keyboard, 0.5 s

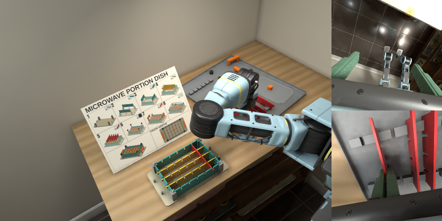R 236 869 802, 0 100 0, 80 0 61, 4. L 423 658 -24, 0 100 0, -64 0 77, 110. Base. Camera 905, -9 70 71, 99 13 0

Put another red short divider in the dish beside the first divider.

R> r25 x3
